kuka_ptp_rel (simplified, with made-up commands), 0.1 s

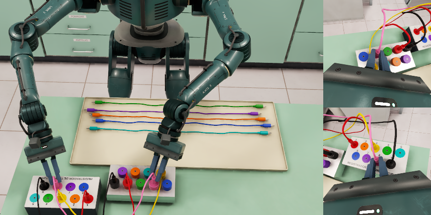R joints 85 33 -99 55 98 -35 -6, 723 -225 82, 61 30 -73, 44 -90 0, 11. L joints 88 20 -101 63 72 -39 32, 702 75 91, 62 -27 -73, -40 -92 0, 12. Torso joints 344. Base. Camera 1361 128 1114, -68 -3 -74, -5 100 0

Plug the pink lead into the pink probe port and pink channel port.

R: PTP_REL {A1 -0.13, A2 -0.07, A3 -0.01, A4 -0.11, A5 0.00, A6 -0.13, A7 0.00}
R: GRIP(0.2)
L: PTP_REL {A1 -0.25, A2 -0.14, A3 0.02, A4 -0.30, A5 0.09, A6 0.00, A7 -0.24}
L: GRIP(0.0)
